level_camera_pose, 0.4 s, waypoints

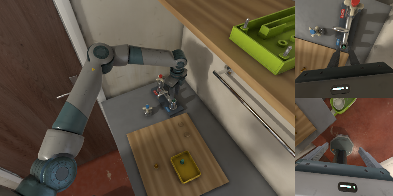R -136 629 -160, 0 100 0, -36 0 -93, 128. L 111 821 643, 0 100 0, 68 0 74, 32. Camera 956, -4 79 61, 100 5 0
R466657210500600500464500407128 L528705411500600500568500574032

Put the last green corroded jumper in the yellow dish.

L528714411500600500568500574032
